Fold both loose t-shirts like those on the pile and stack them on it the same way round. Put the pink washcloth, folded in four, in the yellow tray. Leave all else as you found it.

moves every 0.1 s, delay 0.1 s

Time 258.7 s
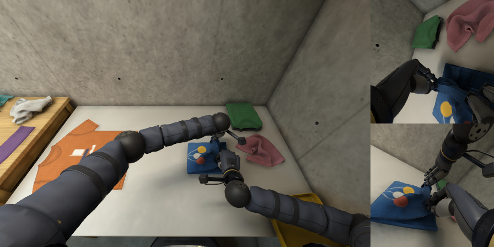C548 R539649326496591542523460589000t514541625i524552626m504553627r488547622l472549610e611608255 L539648357476597504438488422000t514462625i521447626m501450627r488453622l472451609e460588310 E500549

R515524499501503501500 L515524500501500501500
R508515499501502501500 L508515500
L503505500
hold
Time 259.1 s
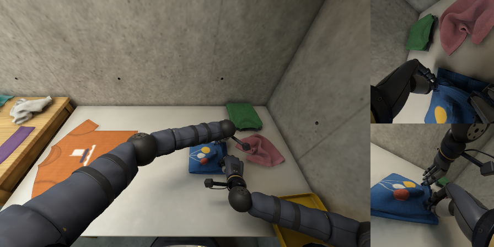C548 R543656326497590543526459587000t514541625i524552626m504553627r488547622l472549610e612608252 L543655358475597505438488422000t514462625i521447626m501450627r488453622l472451609e467589307 E500549

hold
hold
R500500500
L499499500
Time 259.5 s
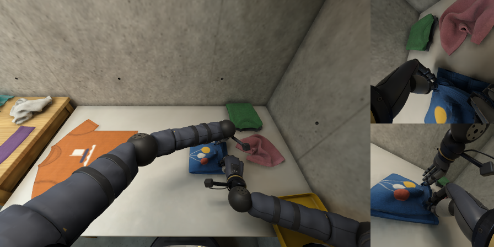C548 R543655326497590543526459587000t514541625i524552626m504553627r488547622l472549610e612608252 L544655357475597505438488422000t514462625i521447626m501450627r488453622l472451609e467589307 E500549

R499500500
hold
hold
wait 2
R502502499 L502503501
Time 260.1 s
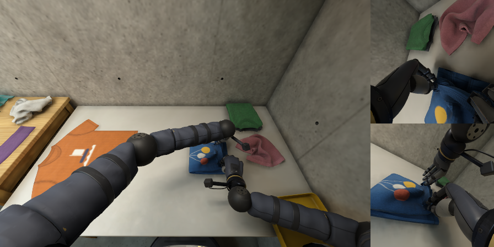C548 R543656326497590543526459587000t514541625i524552626m504553627r488547622l472549610e612608252 L543655357475597505438488422000t514462625i521447626m501450627r488453622l472451609e466589307 E500549

R504505499 L504506501
R505506498 L505507501
R505506498 L505506502
R503504498
